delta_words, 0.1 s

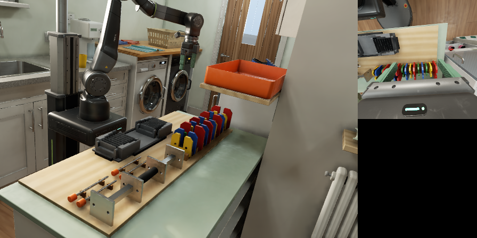R 79 248 1456, 0 100 0, 49 0 87, 110. Base. Camera 573, 5 35 94, 99 -14 0

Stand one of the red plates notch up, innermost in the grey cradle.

R right 0 B494460501
